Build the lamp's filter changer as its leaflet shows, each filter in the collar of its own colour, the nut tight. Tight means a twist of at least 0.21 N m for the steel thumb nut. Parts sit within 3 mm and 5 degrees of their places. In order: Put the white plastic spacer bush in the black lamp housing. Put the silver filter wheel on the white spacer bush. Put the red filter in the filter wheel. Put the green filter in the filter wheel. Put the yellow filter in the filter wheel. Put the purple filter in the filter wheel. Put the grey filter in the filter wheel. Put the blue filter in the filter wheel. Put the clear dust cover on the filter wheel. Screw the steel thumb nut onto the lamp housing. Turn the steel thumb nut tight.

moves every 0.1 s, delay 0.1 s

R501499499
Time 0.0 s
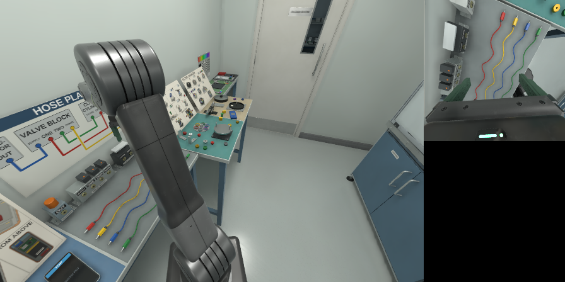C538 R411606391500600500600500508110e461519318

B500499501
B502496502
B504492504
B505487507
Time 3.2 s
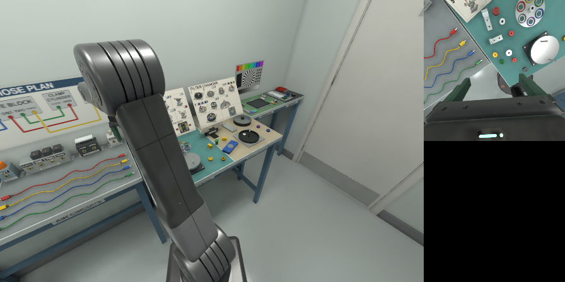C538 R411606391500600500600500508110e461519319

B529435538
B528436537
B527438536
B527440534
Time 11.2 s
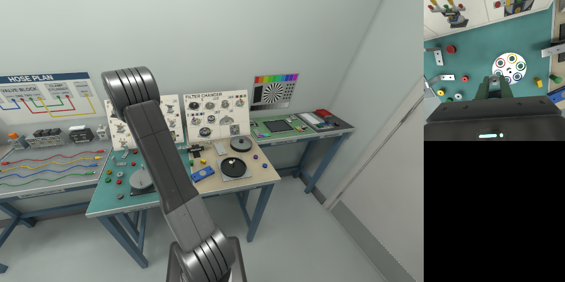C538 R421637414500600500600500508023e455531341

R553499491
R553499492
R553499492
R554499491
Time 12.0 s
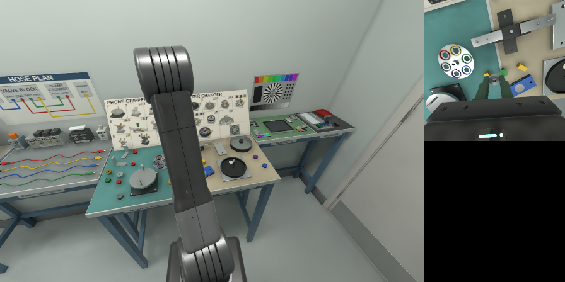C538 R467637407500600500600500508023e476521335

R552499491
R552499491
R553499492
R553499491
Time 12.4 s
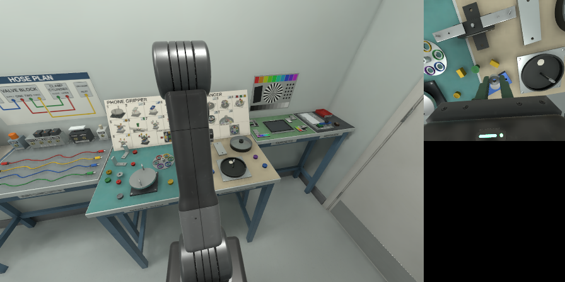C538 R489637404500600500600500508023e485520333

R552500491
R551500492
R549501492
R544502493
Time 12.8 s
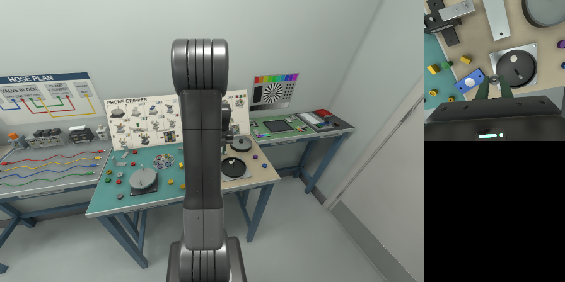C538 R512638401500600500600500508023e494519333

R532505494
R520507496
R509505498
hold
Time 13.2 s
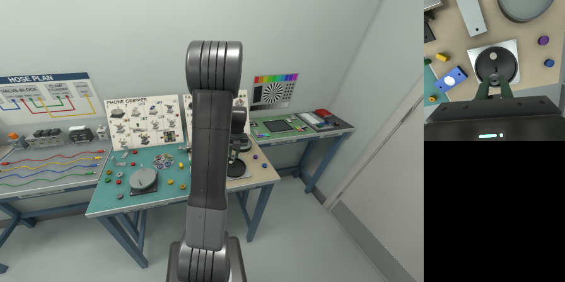C538 R524640399500600500600500508023e498520334

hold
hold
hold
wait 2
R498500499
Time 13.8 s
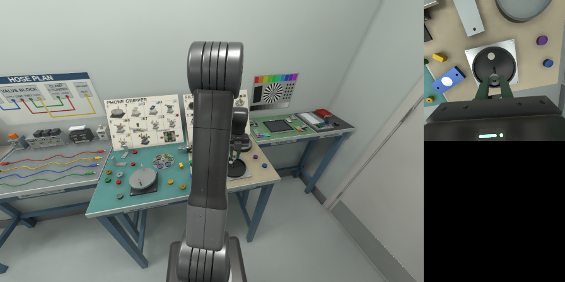C538 R524640399500600500600500508023e498520334

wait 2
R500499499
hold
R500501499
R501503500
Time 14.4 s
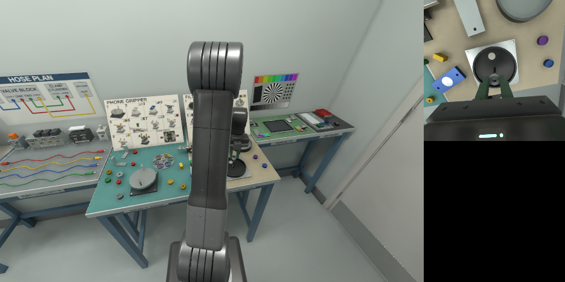C538 R524640399500600500600500508023e498520335

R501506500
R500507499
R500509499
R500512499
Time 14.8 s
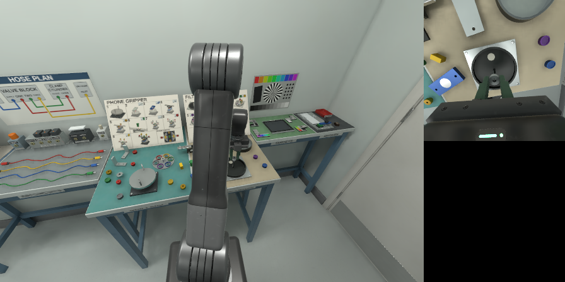C538 R524643399500600500600500508023e499522337

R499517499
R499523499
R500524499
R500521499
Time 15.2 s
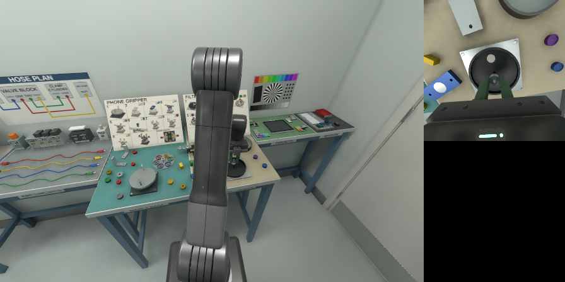C538 R524652399500600500600500508023e499525343

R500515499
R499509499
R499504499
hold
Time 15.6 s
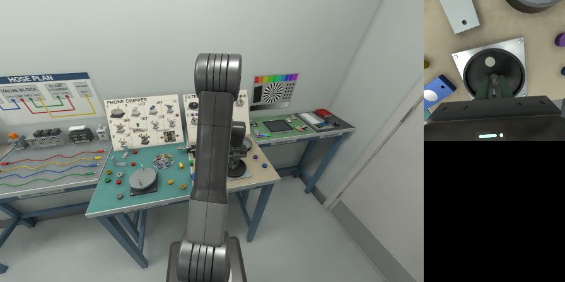C538 R524658399500600500600500508023e500527346

hold
R500500499500500500510
hold
hold
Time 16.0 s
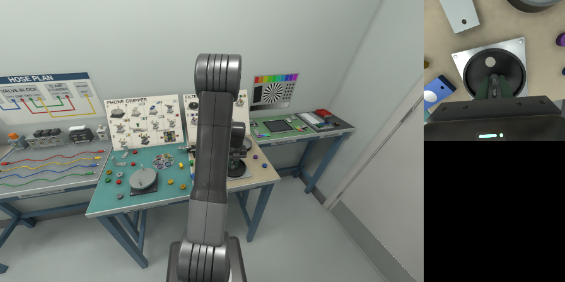C538 R524658399500600500600500508033e500527346

hold
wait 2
R500483499
R499465500500499500500
R498453499500497500500
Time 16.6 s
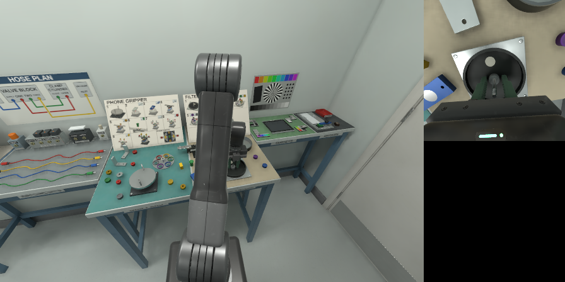C538 R524654399500600500600500508033e499524341

R493453500500496500500
R476463503500495500500
R459477506500494500500
R450489508500494500500
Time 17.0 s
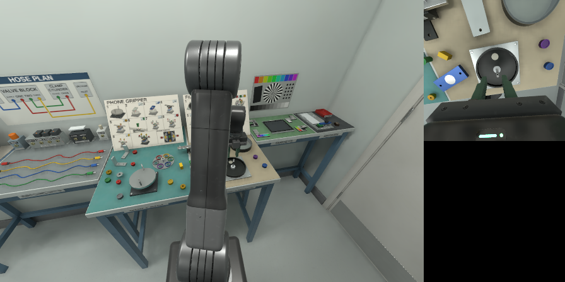C538 R517636400500600500599500514033e494519332

R448497508500495500500
R447500508500495501500
R447500508500495501500
R447499508500495501500
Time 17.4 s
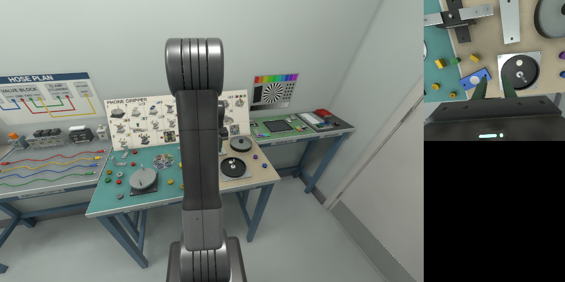C538 R495635404500600500597500522033e485519332

R447499508500495500500
R447500508500494500500
R448500508500494501500
R448499508500495501500
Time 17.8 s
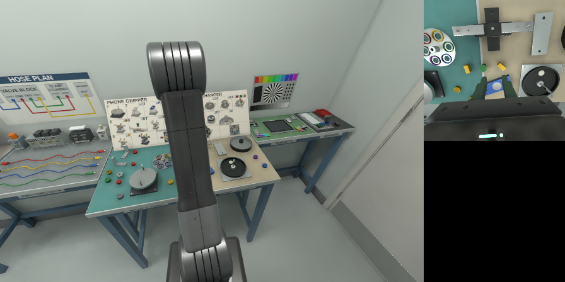C538 R472635408501600500595499530033e476521334

R448499508500495501500
R448500508500495501500
R448500507500494501500
R448499508501494501500
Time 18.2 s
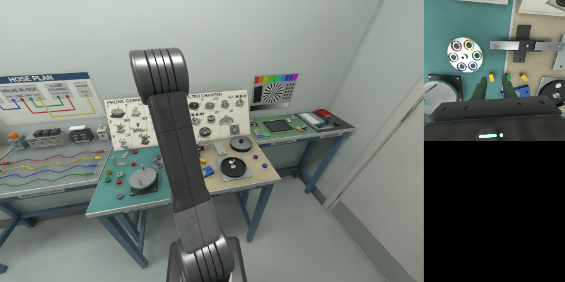C538 R449635412500600499593500538033e466525338

R448499508501495500500
R448501508500495500500
R450505507500494501500
R458515506500495501500
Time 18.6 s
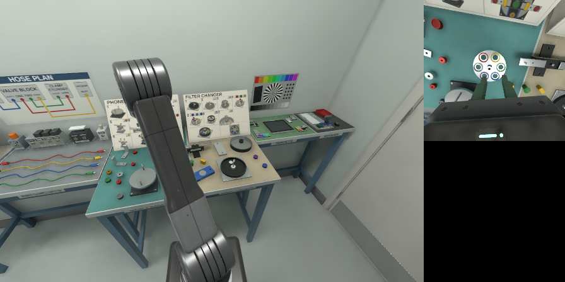C538 R426635416501600500589500545033e455532342

R468523505500495501500
R481524503500496501500
R493519500501497501500
R499510499
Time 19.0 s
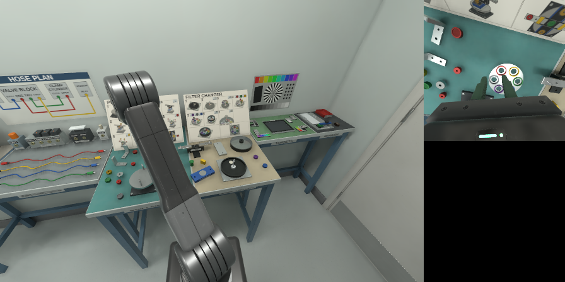C538 R414645418500600499586500551033e448538346

R501503499500499500500
hold
hold
hold
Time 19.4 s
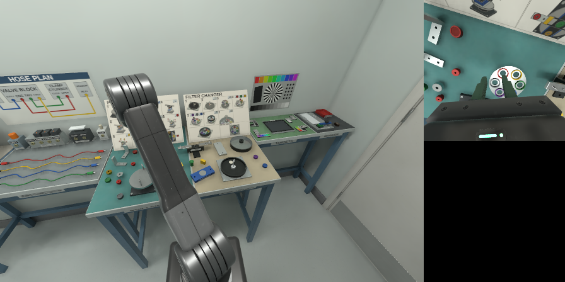C538 R414646418500600500585500552033e447539347

hold
R502499499
R503499499
hold
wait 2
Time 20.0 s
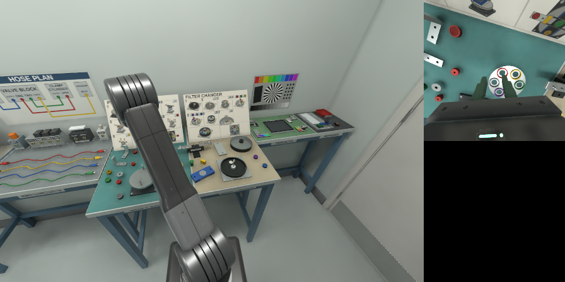C538 R415646418500600500585500552033e448538346

R504487498
R509477496
R521479491
R531489488
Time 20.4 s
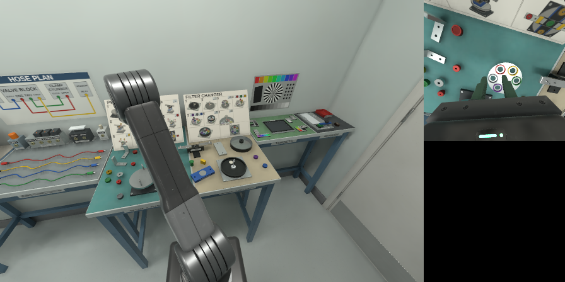C538 R419640416500600500585500552033e452534343

R531503489500501500500
R523514491
R512518495
R505514497
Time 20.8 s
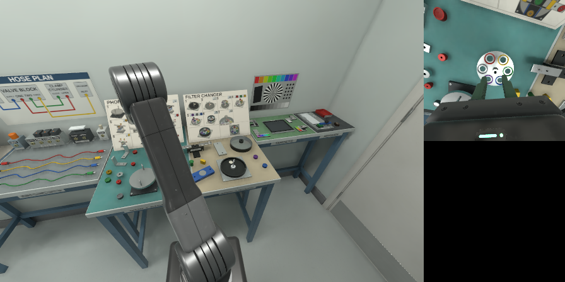C538 R428644413500600500586500552033e455532342

R502507498
hold
hold
R501508500
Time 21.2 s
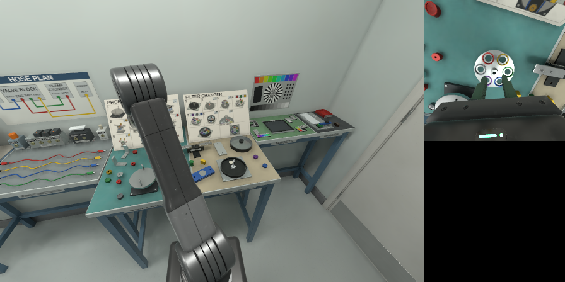C538 R429646412500600500586500552033e455532343

R501517500
R501523500
R501522499
R501516498
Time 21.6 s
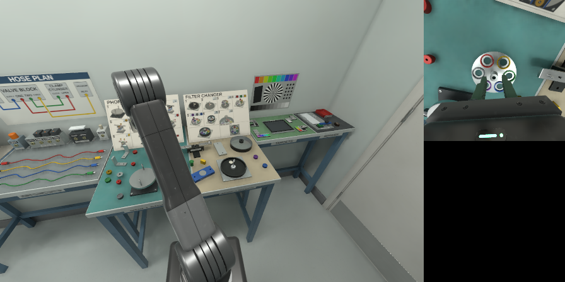C538 R429655413500600500586500552033e453536347

R500509498
R500504499
hold
hold
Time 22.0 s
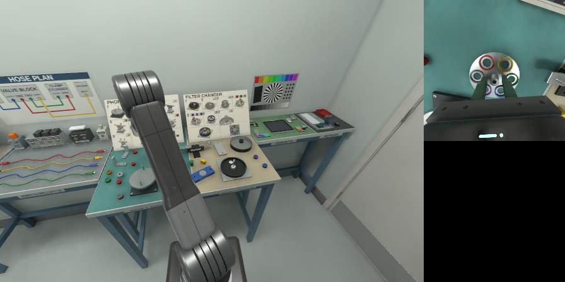C538 R429658412500600500586500552033e452537348

hold
R501498499500500500467
hold
hold
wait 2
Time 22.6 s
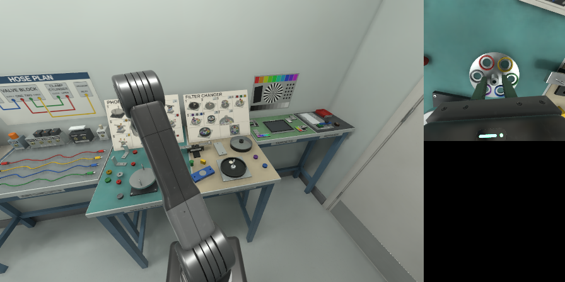C538 R429658412500600500586500552021e452537348

hold
hold
hold
R501483500
R502466499
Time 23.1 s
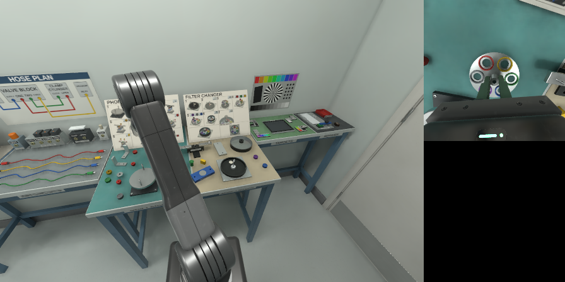C538 R429656412500600499586500552018e453536346

R507454498501503500500
R514453497500507500500
R529463496500509500500
R543478494500510500500
